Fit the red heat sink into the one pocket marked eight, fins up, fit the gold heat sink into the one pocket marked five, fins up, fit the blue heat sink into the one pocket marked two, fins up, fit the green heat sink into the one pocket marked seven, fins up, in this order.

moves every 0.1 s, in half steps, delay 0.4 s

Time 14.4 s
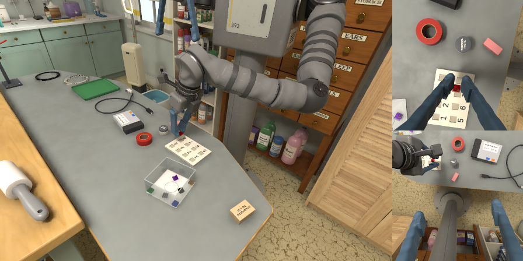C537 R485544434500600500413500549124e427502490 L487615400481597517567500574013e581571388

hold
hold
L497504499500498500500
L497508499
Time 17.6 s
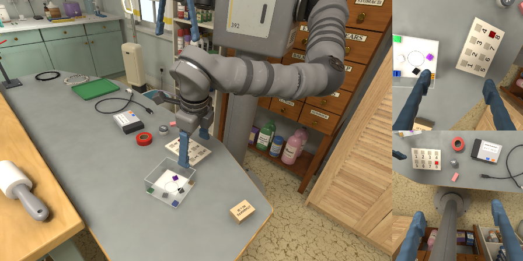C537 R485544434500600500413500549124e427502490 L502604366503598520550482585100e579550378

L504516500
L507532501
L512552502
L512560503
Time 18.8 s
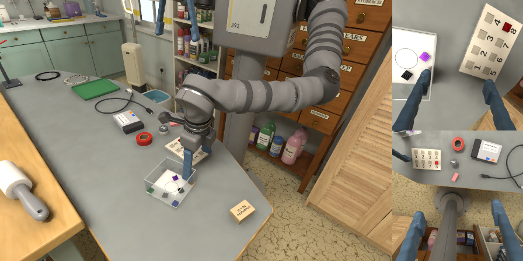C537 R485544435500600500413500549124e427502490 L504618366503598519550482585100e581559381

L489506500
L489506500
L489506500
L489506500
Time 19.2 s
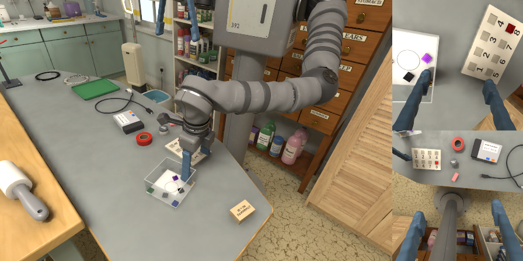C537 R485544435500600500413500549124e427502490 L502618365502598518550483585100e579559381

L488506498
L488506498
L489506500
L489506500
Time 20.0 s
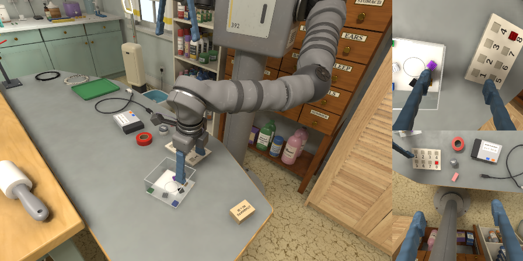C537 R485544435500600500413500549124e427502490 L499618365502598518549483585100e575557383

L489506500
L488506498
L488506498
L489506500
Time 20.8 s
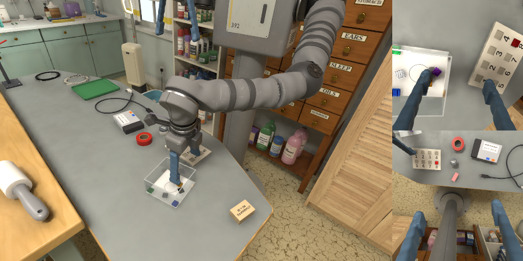C537 R485544435500600500413500549124e427502490 L495618364502598518549483585099e570556384

L489506500
L491506499
L491506499
L491506499
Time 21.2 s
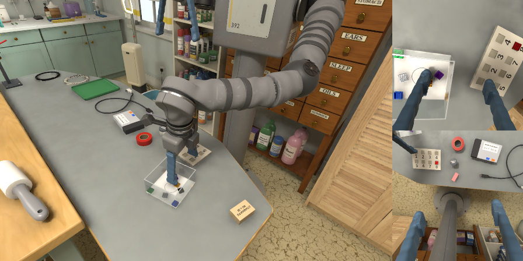C537 R485544435500600500413500549124e427502490 L493618364502598518550483585099e568555385

L489506500
L488506498
L488506498
L489506500
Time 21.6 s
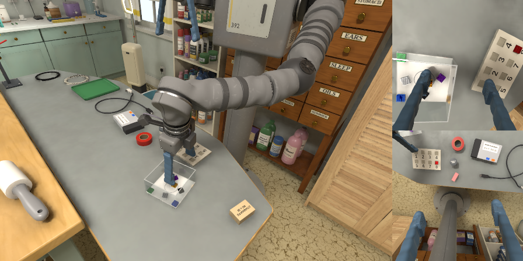C537 R485544435500600500413500549124e427502490 L491618363502598518550483585099e565554386

L489506500
L489506500
L489506500
L489506500
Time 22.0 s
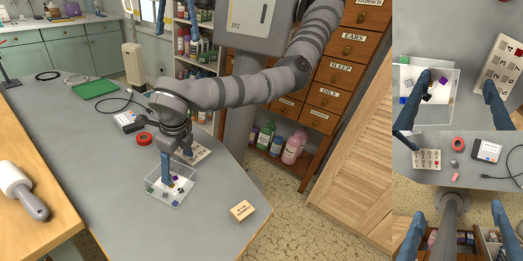C537 R485544435500600500413500549124e427502490 L489618363502598518549483585099e562553387

L489506500
L489502500
L494484501
L497460499503500501460
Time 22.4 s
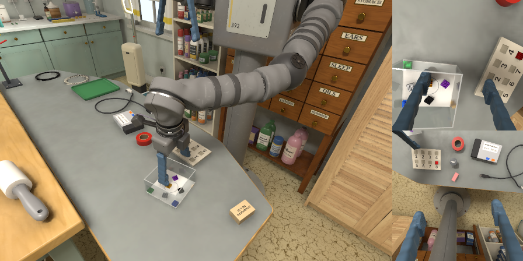C537 R485544435500600500413500549124e427502490 L487618363502598518549483585099e560552389

L493432488501500506460
L487422475497498514460
L477448457494498527500
L471480447493496534460
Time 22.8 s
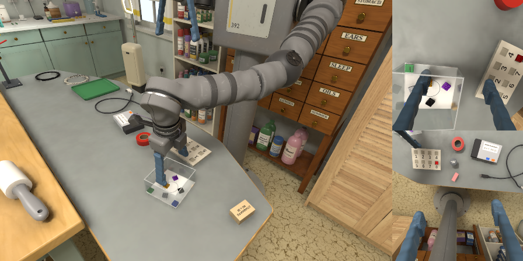C537 R485544435500600500413500549124e427502490 L485614363502598519550483585100e558550389

L474504450492496532460
L477506462493496525461
L486504478496498515500
hold
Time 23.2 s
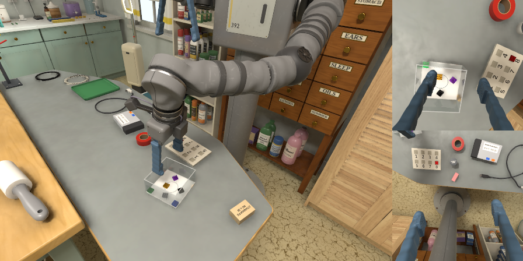C537 R485544434500600500413500549124e427502490 L481606355486598515550494586053e563548385

hold
hold
hold
hold
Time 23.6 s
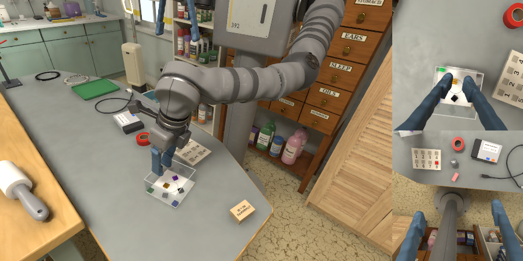C537 R485544434500600500413500549124e427502490 L479607351478597513549500587020e566550384

L502516499
L502534499500498500500
L501552497500496500500
L499558498500496500500
L499554498500496500500
L500544500
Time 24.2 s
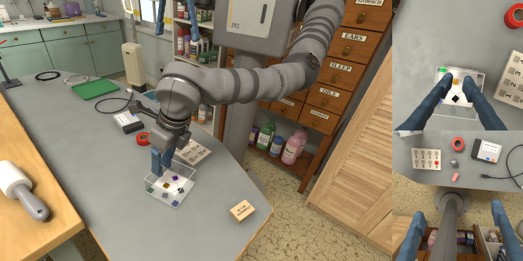C537 R485544435500600500413500549124e427502490 L479609351478597513549500587020e566551384

L500532500
L502524499
hold
hold
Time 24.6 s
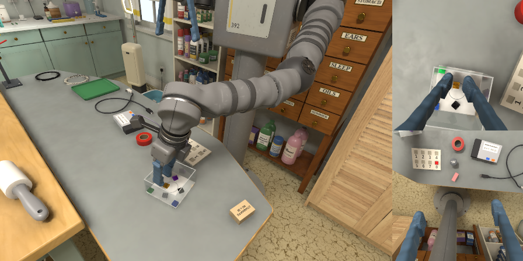C537 R485544435500600500413500549124e427502490 L479619351477597512547500588020e565555387

L500504500
L500504500500500500490
hold
hold
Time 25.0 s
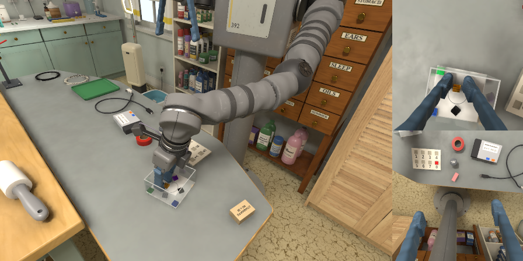C537 R485544435500600500413500549124e427502490 L479622351477597512547500588020e565555387

hold
hold
hold
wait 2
L500482500
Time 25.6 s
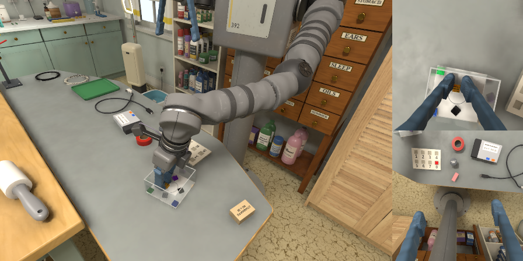C537 R485544435500600500413500549124e427502490 L479622351477597512547500588013e565555387

L501458502
L506424508500502500500
L515410520500504500500
L536428548502510499500
L557462576502516499500
L572488595502522499500
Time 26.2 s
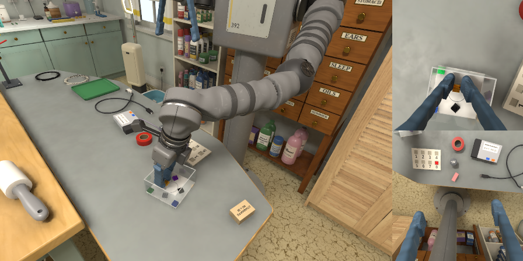C537 R485544435500600500413500549124e427502490 L480613352477597512547501588013e567554385

L577498602504522498500
L577504604504522498500
L576514600506522498500
L562536584504520498500
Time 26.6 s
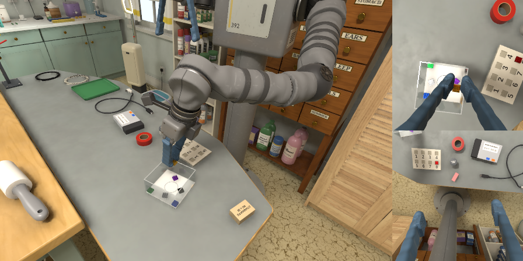C537 R485544434500600500413500549124e427502490 L488606363477597512554502584013e580559381

L547558565504514498500
L528566540503508497500
L513558520502504499500
L504536505
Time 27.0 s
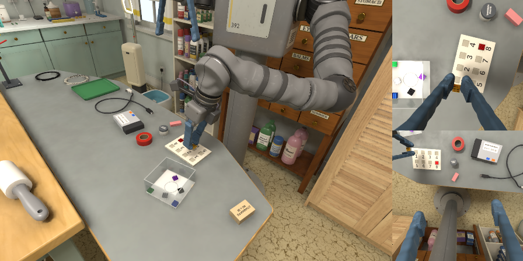C537 R485544435500600500413500549124e427502490 L501608380479597515564502577013e595564380

L501518502
L500504500
hold
hold
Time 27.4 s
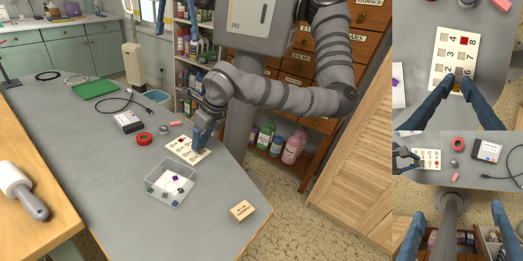C537 R485544435500600500413500549124e427502490 L505619385481597518567500574012e599570383

L500504500
L500508500
L500510500
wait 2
L500502500500500500510
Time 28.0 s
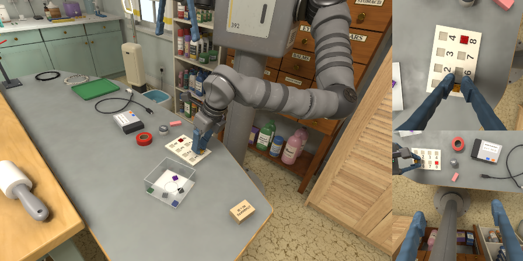C537 R485544434500600500413500549124e427502490 L505620385481597517567500574012e599571384

L500500500500500500503
L500500500
hold
hold
hold
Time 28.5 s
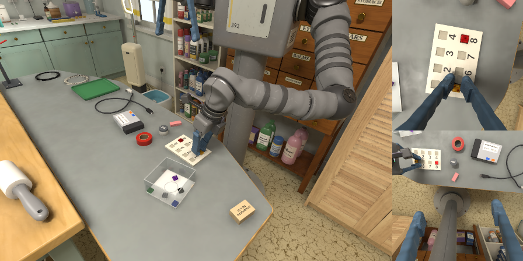C537 R485544434500600500413500549124e427502490 L505621385481597517567500574012e599572384

hold
hold
hold
L500482500e497496497
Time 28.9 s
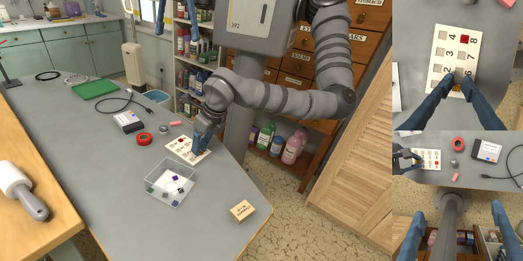C537 R485544434500600500413500549124e427502490 L505621385481597517567500574016e599571384

L498460494500500500540e493484490
L491434478496498500540
L482424458491494499540
L470434430487490501540
L460456408485488500540
L455476395483486501540
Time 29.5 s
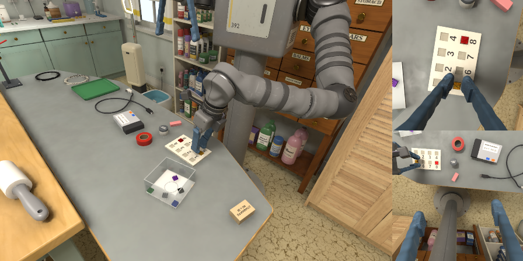C537 R485544434500600500413500549124e427502490 L504612383480597516567502575016e598569382

L453486392479486502540
L453492392477486503540e447486508
L453494392477486503540
L453494392477486503523
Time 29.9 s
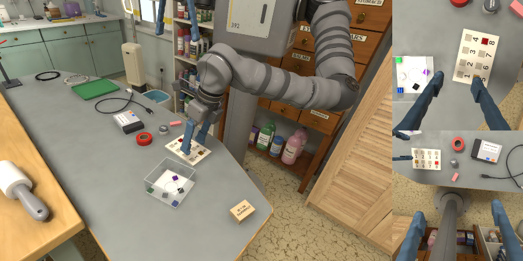C537 R485544434500600500413500549124e427502490 L498605369480598507562507578056e591560379

L453492392477484503500
L454492393477484503500
L456494399479486502500
L466494417481488502500
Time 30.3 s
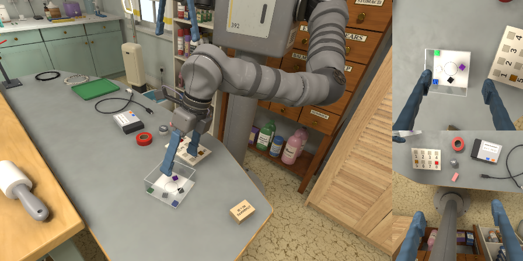C537 R485544434500600500413500549124e427502490 L489603349478597493554518582100e581557380

L476496439486492502500
L485498465
L494500485494498501500
hold
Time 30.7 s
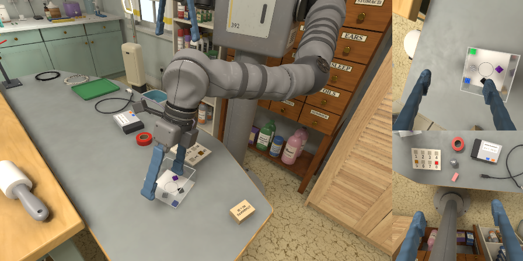C537 R485544434500600500413500549124e427502490 L481602331479596480547528584100e569550382

hold
hold
L500516496
L501534493
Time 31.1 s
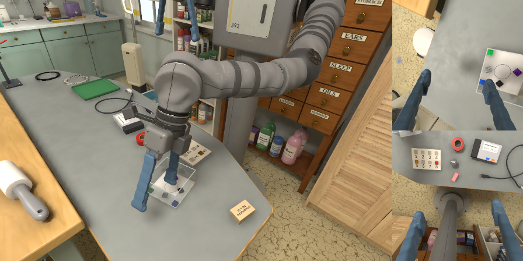C537 R485544435500600500413500549124e427502490 L480602327479595476545531584100e566548383

L502552490
L503560488
L502556490
L501546493
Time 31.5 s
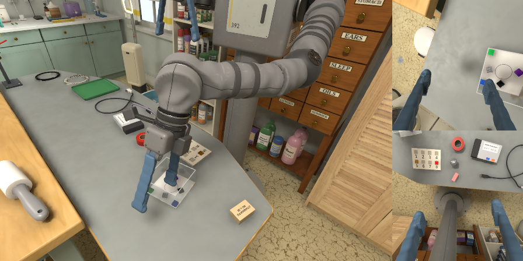C537 R485544435500600500413500549124e427502490 L480604326479595476545532583100e566548383

L501532497
L500524500
L500514504
L497508508
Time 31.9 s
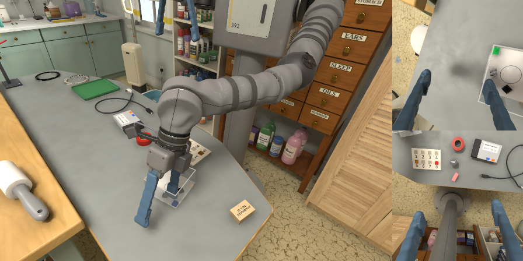C537 R485544434500600500413500549124e427502490 L480614324479595476545531584100e564551386

L496508511
L497508512
L497508512
L497506512
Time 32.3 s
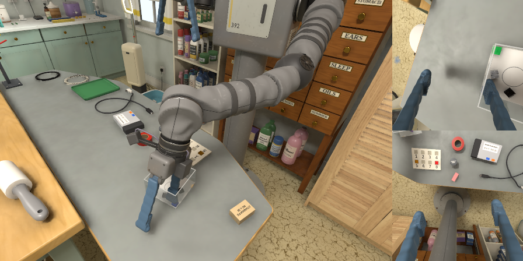C537 R485544435500600500413500549124e427502490 L480616325479595476545531583099e564552386

L497506512
L497506512
L498506512
L497506512
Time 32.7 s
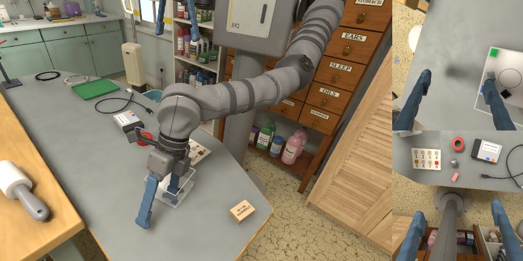C537 R485544435500600500413500549124e427502490 L480616327479595476546531583099e564553386

L498506512
L496506511
L496506511
L496506511
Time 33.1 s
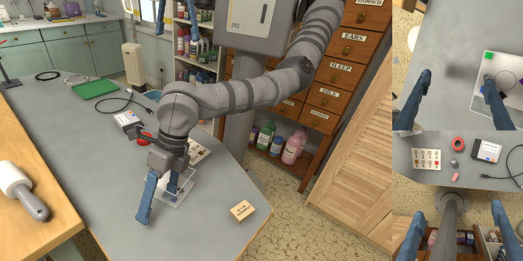C537 R485544435500600500413500549124e427502490 L479616329479595476546531583099e565554386

L497508512
L496506511
L494506511
L494506511
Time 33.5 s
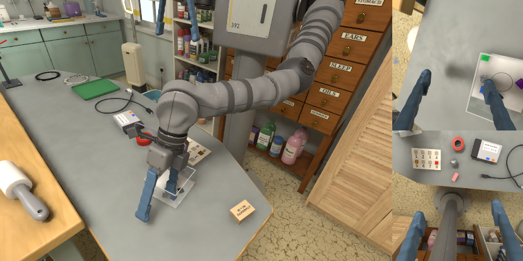C537 R485544435500600500413500549124e427502490 L479616330479595476545531583099e565554386

L491506510499498503500
L493506509
L493506509
L493506509
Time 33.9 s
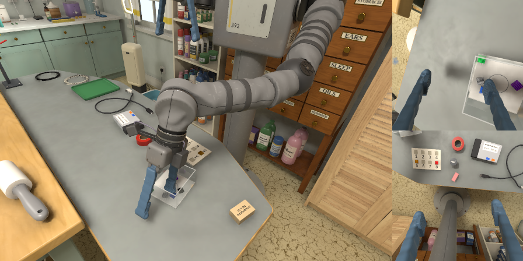C537 R485544435500600500413500549124e427502490 L478616332479595476546531583099e565555387

L493506509
L491506510
L491506510
L491506508
